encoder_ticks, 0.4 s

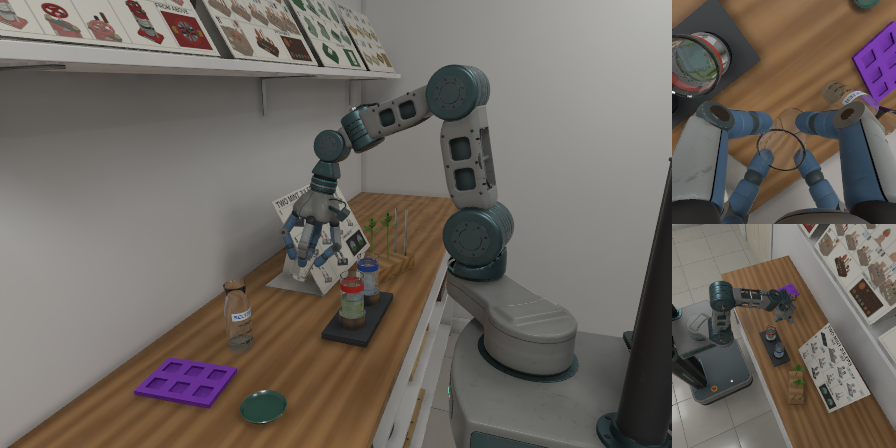R joints 55 -42 5 115 -18 48 -7, 529 -147 190, 22 16 -96, 96 13 24, 40, tips 0 -29 156, 29 0 156, 0 30 156, -30 0 156. Torso joints 581. Base. Camera 148 696 564, 32 -90 -31, -94 -33 -2
2677,1575,2104,3356,1839,2599,1964,40,0,-29,156,29,0,156,0,30,156,-30,0,156,581,0,0,2048

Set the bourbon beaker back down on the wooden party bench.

2553,1552,2259,3280,2116,2633,1819,25,0,-13,150,0,3,141,4,0,140,-4,3,143,581,0,0,2048
